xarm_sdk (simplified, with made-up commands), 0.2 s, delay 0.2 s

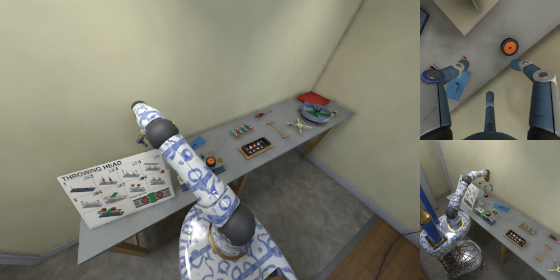R 657 138 163, 0 1 -100, 97 26 0, 84, tips 0 -50 147, 43 25 147, -43 25 147. Base. Camera 10 113 803, 59 -32 -74, -48 -88 0
arm.set_servo_cartesian([656.7, 137.8, 162.8, 179.7, -0.4, 104.8])
arm.set_gripper_position(500)
arm.move_thumb(0.0, -50.1, 146.9)
arm.move_index(42.7, 24.6, 147.0)
arm.move_middle(-43.3, 25.0, 146.8)
base.move(0.0, 0.0, 0.0)

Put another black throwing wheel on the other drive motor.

arm.set_gripper_position(503)
arm.move_thumb(0.0, -50.3, 146.9)
arm.move_index(43.1, 24.7, 147.0)
arm.move_middle(-43.6, 25.2, 146.9)
base.move(0.0, 63.1, -0.1)
